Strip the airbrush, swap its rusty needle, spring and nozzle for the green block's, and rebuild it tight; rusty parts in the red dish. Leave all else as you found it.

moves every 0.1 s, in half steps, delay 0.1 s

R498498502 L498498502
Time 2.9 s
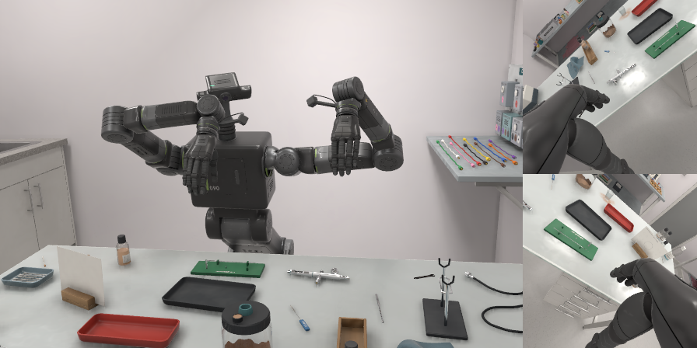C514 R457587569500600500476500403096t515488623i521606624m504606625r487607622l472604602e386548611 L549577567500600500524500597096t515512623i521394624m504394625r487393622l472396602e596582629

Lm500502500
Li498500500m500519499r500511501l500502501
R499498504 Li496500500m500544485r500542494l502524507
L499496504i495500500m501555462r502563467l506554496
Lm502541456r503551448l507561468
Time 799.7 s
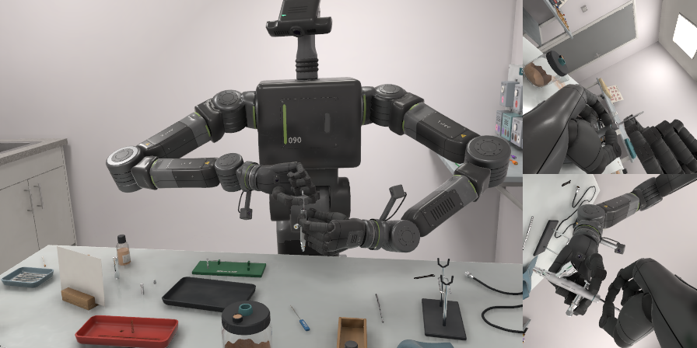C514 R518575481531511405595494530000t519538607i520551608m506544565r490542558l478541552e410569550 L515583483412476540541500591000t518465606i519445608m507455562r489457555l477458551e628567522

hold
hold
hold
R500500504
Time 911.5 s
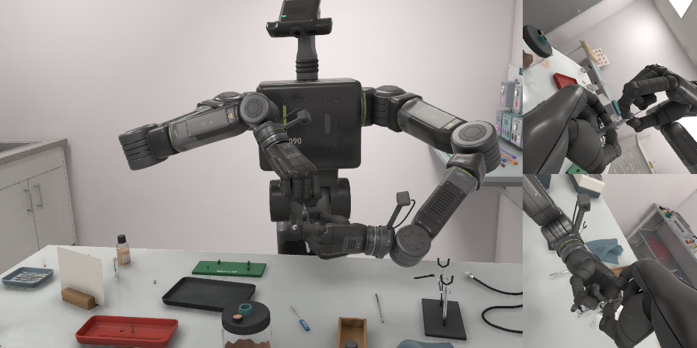C514 R518578480508600500554496416000t518536606i519554608m506545563r489543556l478541551e427550524 L516583483429479567569498572000t518464606i519445608m507455562r489457555l477458551e617557513

Rt500498500i500502500
Rt500497501i500503500
Rt500496500i500503500
Rt500498500i499505500m500499505r500498503l501499504
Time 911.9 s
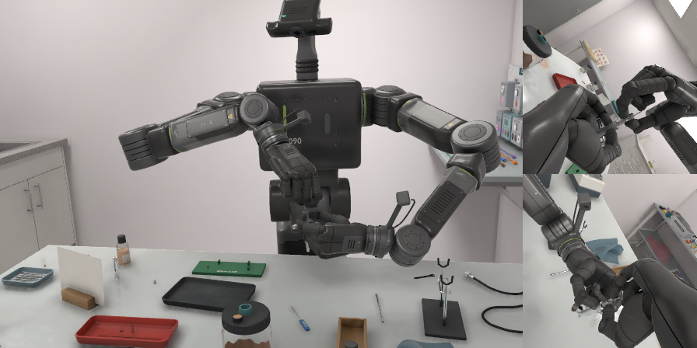C514 R517578480508600500554496416002t517533606i519556608m506545563r489543556l478541551e427550524 L516583483429478567569498572000t518464606i519445608m507455562r489457555l477458551e617557513

Rt500501500m500498507r500499503l500499503
Rm500498508r500498506l501498506
Rt500501500m500500506r500499503l500499503
Rm500501504r500500502
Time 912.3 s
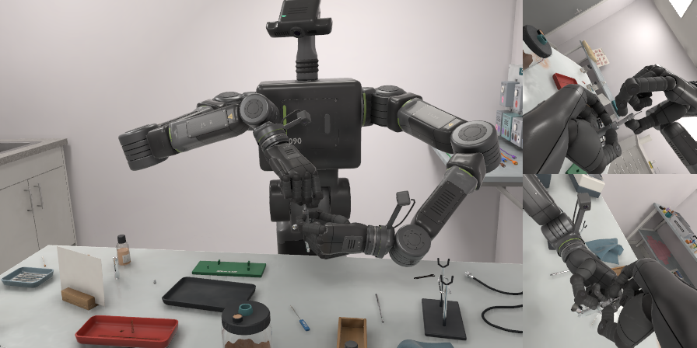C514 R517578480508600500554496416005t517532607i518561608m506543570r490542560l478540554e427550524 L516583483429479567569498572000t518464606i519445608m507455562r489457555l477458551e617557513

Rm500500502r500500502l500500502
Rm500500502l501500502
Rr500500502
Rr500500502l501500502
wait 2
R502498504498498501500t500499500i499501500r500499501
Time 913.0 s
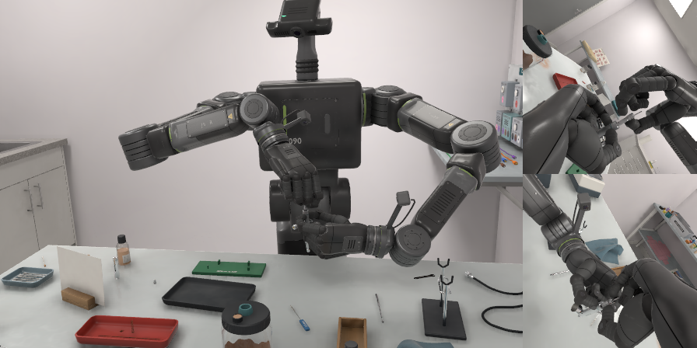C514 R517578480508600500554496416005t517532606i518562608m506543574r490541565l479539559e427550524 L516583483429479567569498572000t518464606i519445608m507455562r489457555l477458551e617557513

R502498505496494502500
R502498504496482500500i500501500
R502496504497466499500
R501496502498444496500e489498509
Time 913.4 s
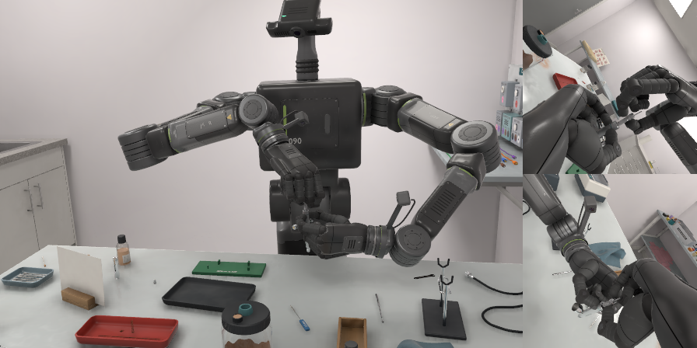C514 R518578480507600499561494421006t517532606i518563608m506543574r490540566l479539560e427551524 L516583483429479567569498572000t518464606i519445608m507455562r489457555l477458551e617557513

R501496502498424496500
R501496502496412495500
R503496503496406495500
R503496503496402495500 Lt501481489
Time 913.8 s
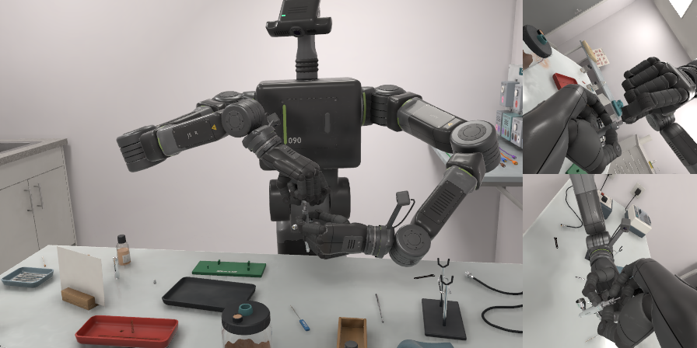C514 R518578480509600502593492464006t517532606i518563608m506543574r490540566l479539560e426551525 L516583483429479567569498572000t518464606i519445608m507455562r489457555l477458551e617557513

R505494502496394495500
R506494504496390495500
R504494505496390495500
R502496505494390496500
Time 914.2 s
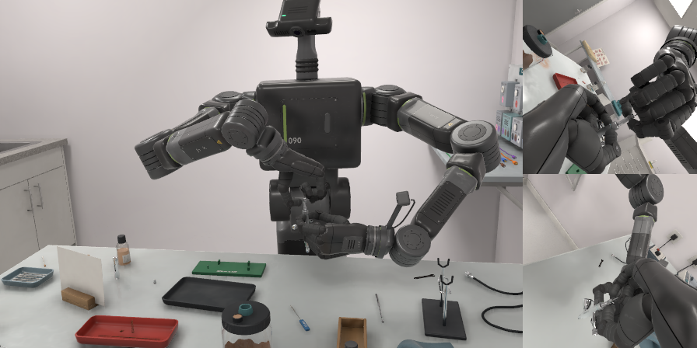C514 R519577481510599507592488537006t517532606i518563608m506543574r490540566l479539560e439554518 L516583483429479567569498572000t518464606i519445608m507455562r489457555l477458551e617557513

R503496507494390496500e604456463
R501494506496404495500e586438473
R498494505497422497500e572434479
R498496505496434500500e557426490
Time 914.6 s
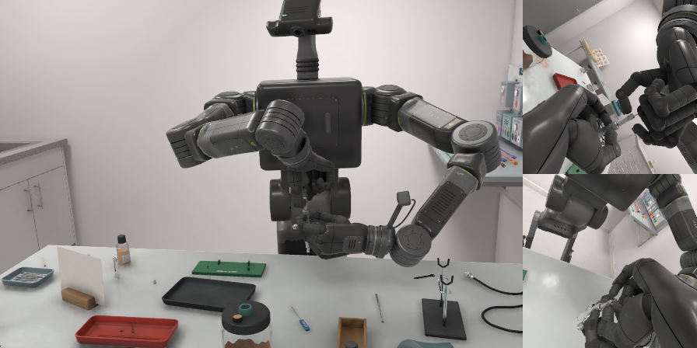C514 R519577481508599510544487589006t517532606i518563608m506543574r490540566l479539560e458546510 L516583483429479567569498572000t518464606i519445608m507455562r489457555l477458551e617556513

R500498504496436500500e559412496 Le497504499
R497496503497440497500e561402504
R497496503497448497500e558418507
R496496502497472499500
